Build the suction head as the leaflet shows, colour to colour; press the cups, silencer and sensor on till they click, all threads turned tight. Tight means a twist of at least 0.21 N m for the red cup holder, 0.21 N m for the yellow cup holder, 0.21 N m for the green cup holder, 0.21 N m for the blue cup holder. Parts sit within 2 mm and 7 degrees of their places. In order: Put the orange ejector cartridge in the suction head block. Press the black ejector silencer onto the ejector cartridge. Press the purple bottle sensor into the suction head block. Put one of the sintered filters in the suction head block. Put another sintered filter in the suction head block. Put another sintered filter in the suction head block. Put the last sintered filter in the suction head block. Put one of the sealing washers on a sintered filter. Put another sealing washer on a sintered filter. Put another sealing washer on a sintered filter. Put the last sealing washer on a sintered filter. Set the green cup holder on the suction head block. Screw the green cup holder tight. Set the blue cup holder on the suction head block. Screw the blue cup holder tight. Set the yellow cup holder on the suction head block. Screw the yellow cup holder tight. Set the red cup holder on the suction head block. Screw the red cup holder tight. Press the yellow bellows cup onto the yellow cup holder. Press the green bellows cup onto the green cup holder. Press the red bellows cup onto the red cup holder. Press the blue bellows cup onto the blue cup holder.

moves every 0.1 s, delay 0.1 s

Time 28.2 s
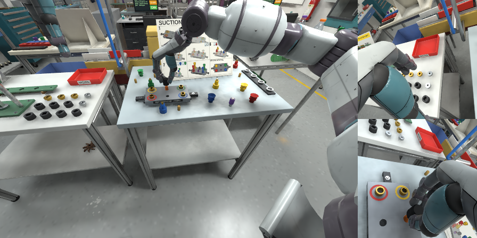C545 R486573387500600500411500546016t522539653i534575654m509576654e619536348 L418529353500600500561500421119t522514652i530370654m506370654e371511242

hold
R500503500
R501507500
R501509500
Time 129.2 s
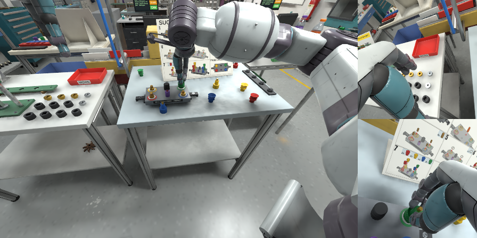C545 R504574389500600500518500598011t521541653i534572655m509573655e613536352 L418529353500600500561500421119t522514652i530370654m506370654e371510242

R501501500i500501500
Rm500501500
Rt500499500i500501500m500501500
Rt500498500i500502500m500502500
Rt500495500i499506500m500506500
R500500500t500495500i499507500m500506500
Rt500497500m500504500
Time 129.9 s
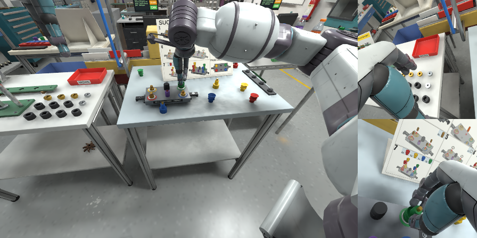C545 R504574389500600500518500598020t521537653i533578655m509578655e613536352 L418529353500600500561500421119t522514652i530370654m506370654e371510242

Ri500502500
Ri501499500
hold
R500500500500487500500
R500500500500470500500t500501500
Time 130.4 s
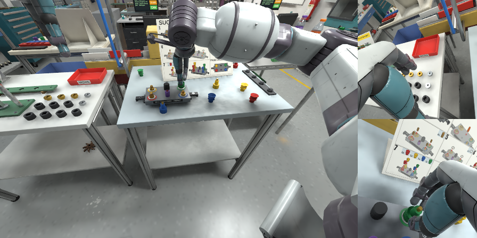C545 R504574389500600500513500599023t521536653i534579655m509579655e614536351 L418529353500600500561500421119t522514652i530370654m506370654e371510242

R502499500500457500500e539498475
R503499500500451501500
R502499500500450501500
R501500501500453502500
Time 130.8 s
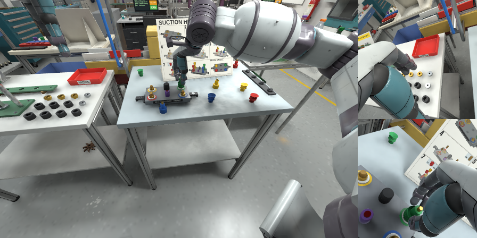C545 R504574389502600500452501588022t521537653i534579655m509579655e628536342 L418528353500600500561500421119t522514652i530370654m506370654e370510242

R500500502499456502500
R501500502499457502500
R501499501499457501500
R501500501499457501500e496499504
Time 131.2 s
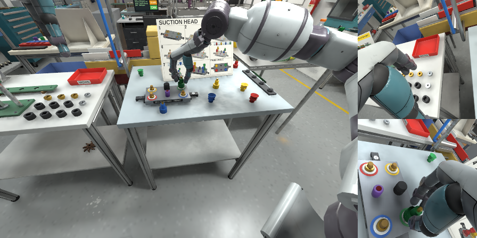C545 R504574389501600500411501545022t521537653i534579655m509579655e632537338 L418529353500600500561500421119t522514652i530370654m506370654e371510242

R499500501499456501500
R499500502499455501500
R499501501499453500500
R499500501499450500500e465503525
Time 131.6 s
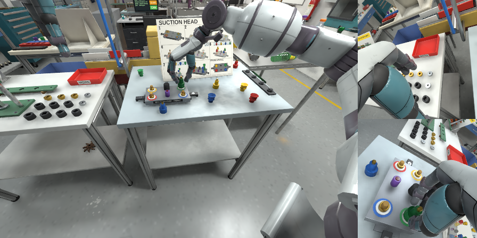C545 R504574390500600501401500485022t521537653i534579655m509579655e626537343 L418529353500600500561500421119t522514652i530370654m506370654e371510242

R499500501499446500500
R499499501499443499500
R498500500499443498500e446502529
R498500500499447498500
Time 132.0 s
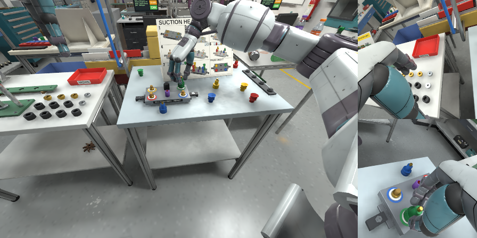C545 R504573390499600501438500422022t521537653i534579655m509579655e608539354 L418528353500600500561500421119t522514652i530370654m506370654e371510242

R498500500499457498500
R499500500499476498500
hold
hold
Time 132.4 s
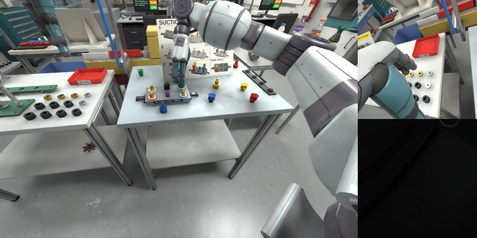C545 R504574390500600500472500404022t521537653i534579655m509579655e597539359 L418529353500600500561500421119t522514652i530370654m506370654e371510242

hold
Rt500502500i500498500m500499500
R500500500500499500500t500505500i500495500m500495500
R500500500t500506500i500494500
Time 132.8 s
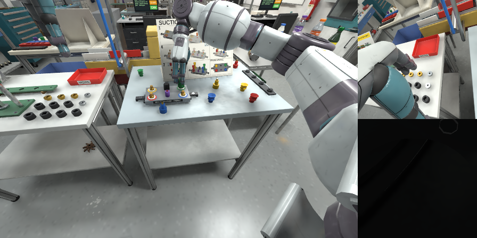C545 R504574390500600500473500404018t521539653i534577655m509578655e597539359 L418529353500600500561500421119t522514652i530370654m506370654e371510242

Rt500505500i500494500m500495500
Rt500502499i500498499m500499499
Rt501510497i499496498m500496498
R500500500500502500500t502518494i498492497m499493497
R500500500500515500500t503524492i498490497m499490496e513498495
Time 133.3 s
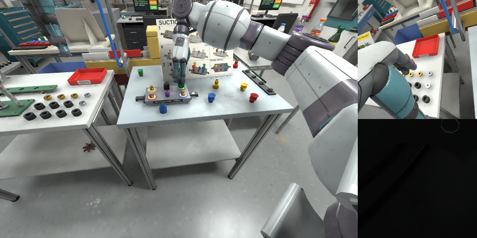C545 R504574390500600500473500404010t521542653i534572654m509573654e597539359 L418529353500600500561500421119t522514652i530370654m506370654e371510242

R500500499501532500500t503524491i498489496m499491496
R501500499501546500500t503524491i498488496m500491496
R501500498500554501500t503522492m500492497e552496474
R501500498500557501500t503521493i497489497
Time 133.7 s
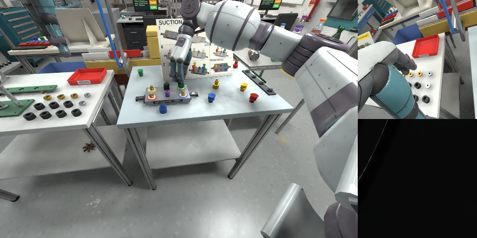C545 R504574390502600500433501426007t521544653i534571654m508571653e611539353 L418529353500600500561500421119t522514652i530370654m506370654e371510242

R501500498501557502500t503519493i497491497m500494497
R501500499501553502500t503518494i498492497m500494497
R500500499501549502500t502516495i498493497m500495498
R500500499500545502500t502515495m500495498
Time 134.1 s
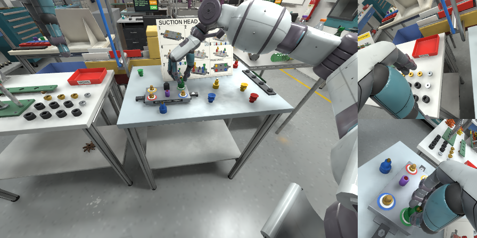C545 R504574390501600500400501492007t521544653i534572654m509572653e627537342 L418529353500600500561500421119t522514652i530370654m506370654e371510242

R500500499501544501500
R499500499501543501500t502514496
R499500499501543501500t502515496
R499500499501543501500e498497502
